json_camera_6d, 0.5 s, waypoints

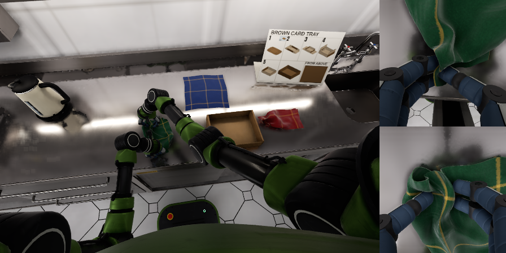R -217 -10 953, -3 49 87, 98 -16 13, 22, tips 0 -20 145, 12 20 146, -12 19 146. L -167 138 860, -1 39 92, 99 -13 7, 0, tips 0 4 142, 12 -6 145, -12 -5 147. Base. Camera 848, 0 -48 -88
{"right": {"position": [-0.217, -0.010, 0.953], "rotation": [-0.201, -0.857, 0.475, 0.979, -0.160, 0.126], "gripper": 0.022, "thumb": [0.000, -0.020, 0.145], "index": [0.012, 0.020, 0.146], "middle": [-0.012, 0.019, 0.146]}, "left": {"position": [-0.167, 0.138, 0.860], "rotation": [-0.148, -0.911, 0.386, 0.989, -0.132, 0.069], "gripper": 0.000, "thumb": [0.000, 0.004, 0.142], "index": [0.012, -0.006, 0.145], "middle": [-0.012, -0.005, 0.147]}, "base": [0.000, 0.000, 0.000]}

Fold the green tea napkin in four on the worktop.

{"right": {"position": [-0.216, -0.007, 0.956], "rotation": [-0.201, -0.855, 0.478, 0.979, -0.163, 0.121], "gripper": 0.008, "thumb": [0.000, -0.013, 0.146], "index": [0.012, 0.013, 0.147], "middle": [-0.012, 0.010, 0.147]}, "left": {"position": [-0.167, 0.137, 0.860], "rotation": [-0.148, -0.910, 0.387, 0.989, -0.131, 0.070], "gripper": 0.000, "thumb": [0.000, -0.018, 0.128], "index": [0.012, 0.012, 0.135], "middle": [-0.012, 0.018, 0.134]}, "base": [0.000, 0.000, 0.000]}
